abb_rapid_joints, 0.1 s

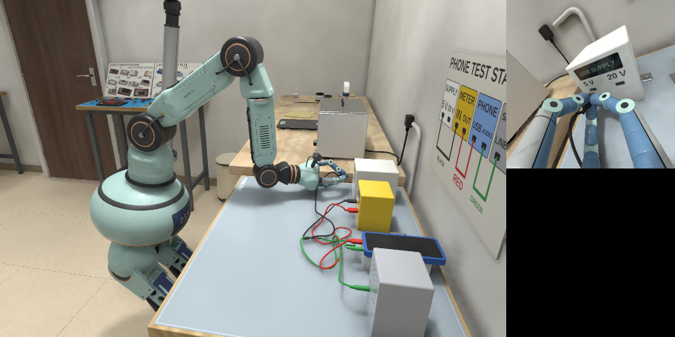R joints 1 38 128 156 78 -28, 560 89 52, 91 39 -14, 9 -51 -85, 4, tips 0 -11 147, 7 4 145, -9 7 147. Torso joints 214. Base. Camera 510 -935 489, -21 90 -38, 97 22 -2
MoveAbsJ [1.1,38.1,127.6,155.7,78.4,-28.4], vmax, fine, tool0;
g_MoveTo 4.1;
Set_thumb [0.0,-10.9,146.6];
Set_index [6.8,3.8,145.2];
Set_middle [-9.4,6.7,146.6];
Set_torso [214.0];
Set_base [0.0,0.0,0.0];

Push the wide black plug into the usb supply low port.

MoveAbsJ [1.3,38.9,126.5,155.2,78.4,-28.3], vmax, fine, tool0;
g_MoveTo 0.0;
Set_thumb [0.0,-3.6,143.1];
Set_index [0.3,0.1,141.7];
Set_middle [0.0,0.2,141.2];
Set_base [0.0,-0.1,0.0];
